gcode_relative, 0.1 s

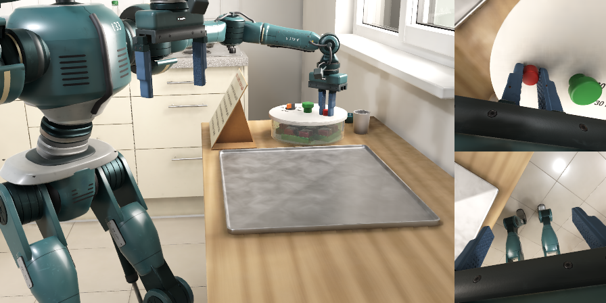R 471 -95 327, 0 0 -100, 0 -100 0, 110. L 289 711 91, 0 0 -100, -100 4 0, 20. Base. Camera 1109 -688 492, -63 71 -31, 75 66 -2

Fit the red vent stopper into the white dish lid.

T2 G91 G1 X0.0 Y0.0 Z0.0 A0.0 B0.0 C0.0 S34.3
